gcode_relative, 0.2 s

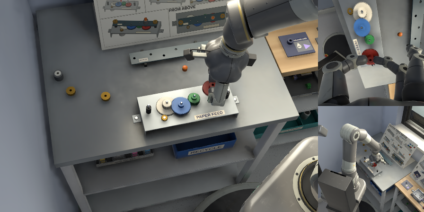R 420 -73 101, 10 5 -99, 68 -73 4, 13, tips 0 -21 157, 30 101 174, 0 15 160, -30 101 174. Base. Camera 144 446 1004, 32 -37 -87, -71 -70 4

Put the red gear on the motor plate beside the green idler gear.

G91 G1 X0.5 Y-0.5 Z-2.5 A0.0 B0.0 C0.0 S0.0
